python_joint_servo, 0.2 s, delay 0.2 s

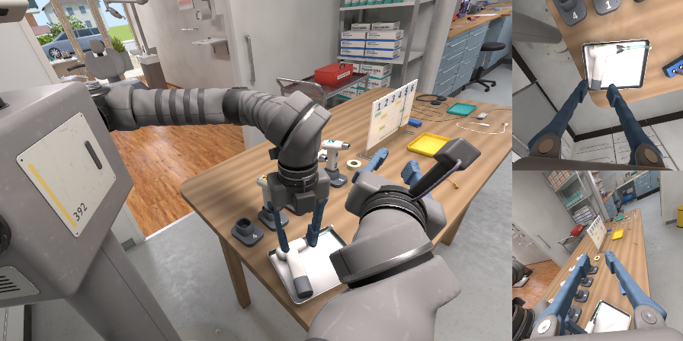R joints 84 53 -88 104 -58 14 -25, 649 -70 1139, 52 83 -18, 78 -55 -31, 32. L joints 81 6 -76 88 129 -130 42, 482 -66 985, -2 1 -100, 100 7 -2, 40. Camera 417 -403 1392, 1 83 -56, 99 -9 -12
right.servo_j([1.473, 0.925, -1.528, 1.808, -1.021, 0.239, -0.432])
right.gripper.move(0.032)
left.servo_j([1.417, 0.102, -1.330, 1.544, 2.248, -2.264, 0.725])
left.gripper.move(0.040)

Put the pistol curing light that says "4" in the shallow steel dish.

finish()
